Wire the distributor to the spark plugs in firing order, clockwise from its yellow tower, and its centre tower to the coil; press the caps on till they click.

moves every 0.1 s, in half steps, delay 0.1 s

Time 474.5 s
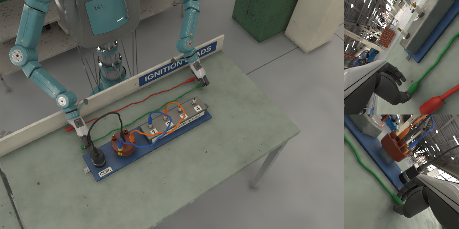C557 R403839431498596473556479420019t514531624i521565626m504564625e337773507 L543834519524597508446507584030t515475625i522431626m504431625e528762603

R501506502509500514500m500504500 L496506495
R502506499510502515500m500502501 L496506497
R503506501510502515500m500500501 L497504499
R501504502508500512500i500497500
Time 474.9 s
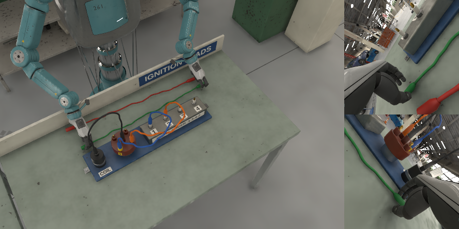C557 R403839431491597477557486419030t515527624i521571625m504571625e340772504 L542835518524597508446507584030t515475625i522431626m504431625e527763603

Ri500496500m500498500
Ri500497500m500497500
Ri500497500
hold
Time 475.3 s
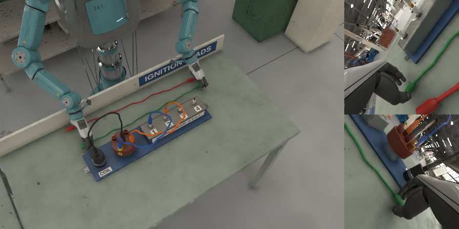C557 R403840431485597481558493419027t515527624i521568625m504570626e341771502 L542835518524597508446507584030t515475625i522431626m504431625e527763602

Rt500498501
hold
Rt500501501m500496500
R500504500500502500500t500504500i500501500m500494500 L501502502
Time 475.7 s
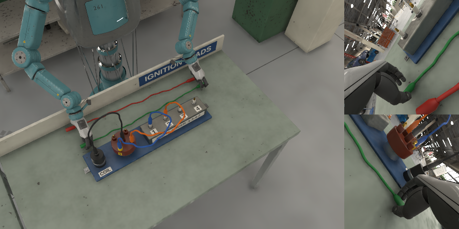C557 R403840431485597481558493419026t515526624i521567625m504568626e341771502 L542835518524597508446507584030t515475625i522431626m504431625e527763602

R502506499500504500500t500505500m500494500 L504506503t500496500i500505500m500503500
R503508496500506500500t501506499m500494499 L504512503t500494500i500507500m500505500
R505508496500508500500t501506500m500500499 L500518500t500494500i500507500
R505508496500506500500m500501500 L496520497500502500500t500495500i500507500m500505500
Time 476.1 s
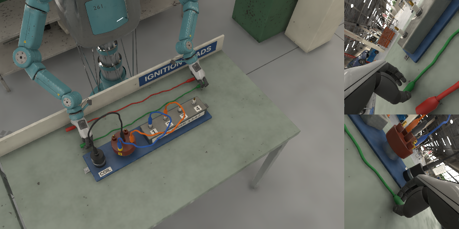C557 R403840431484597481555493417020t514530625i521568625m504562626e342772503 L542837518524597508446507584024t515473625i522434626m504433625e527763603

R504510498500504500500t502505500 L496520497t500496500i500507500m500505500
L498516496t500495500m500505500
Rt504516495i500491498m500495498 L499512498t500500499i499502499m500505500
Rt505528489i499482495m501490496 L498510501t501492498i499508497m500502499
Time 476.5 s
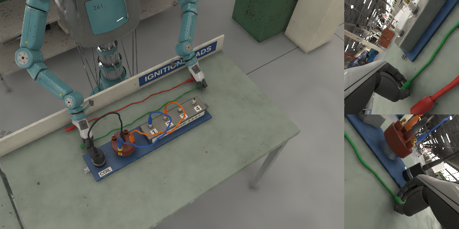C557 R403840431483597482553493415018t512532625i521568625m504563626e344773503 L542840518524597507446507584014t515468625i522440627m504439625e525765602

Rt506534483i499478492m501486494 Lt503479492i499517494m501506497
Rt506531485 Lt505466486i499524490m501509495
Rm500485494 Lt506464483i498525489m501511495
Li499525488
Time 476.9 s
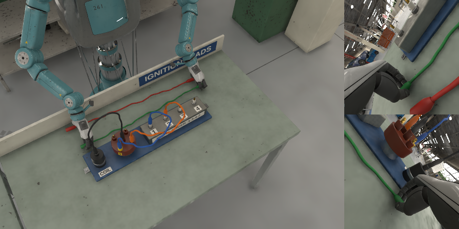C557 R404840430483597481553493415010t513538623i521563625m505563625e344773503 L542840517524597507446507584011t514467624i520442626m504440625e525765602

hold
Lm500511495
R501504502 L498506501t507467484
R501498502 L498500501t506468485i499524489m500510495
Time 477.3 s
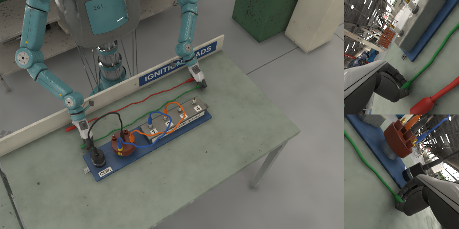C557 R404840430483597481553493415010t513538623i521563625m504563626e344773503 L542840518524597507446508584010t513466624i521442626m505440625e525765602

R501488502 L497490499e508490498
R503472501501500497500t505526488i499483494m501487494 L496474497499500503500t506470487i499523490e512482503
R502458499504502494500t504521492i499487496m501489495 L496458497496498506500m500509496
R502450499510504489500 L496448495493498514500
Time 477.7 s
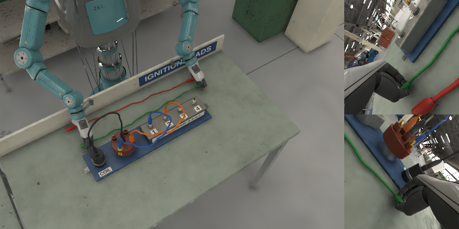C557 R404838431484597482553493415010t513537623i521563625m504562626e343772502 L542838517523597507446507584010t514466624i520442626m505440625e527763602

R504446498514504482500 L494444492490496520500t506471487i499522490
R503446496517506476500t503521491e473468484 L493446490486494527500
R504448498522506472500 L494448492484494532500t505472488
R504448498523506469500 L494448492484494532500i493519491
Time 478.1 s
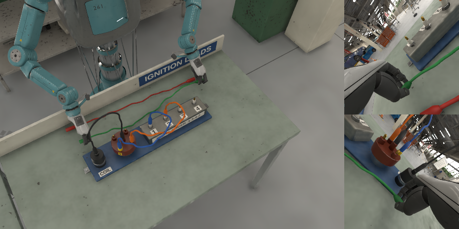C557 R405827431495599491549495413011t514537624i521563625m504562625e338767500 L540827516510600500443505582010t515466624i527443626m504440625e531759606

R505450497521506470500 L490448489482494533500
R507448497521508470500 L489448485482492531500
R508446498518510469500 L486448485479490530500t506472488i497522490
R511446499515512466500 L481448483478488528500t506471487i498523490
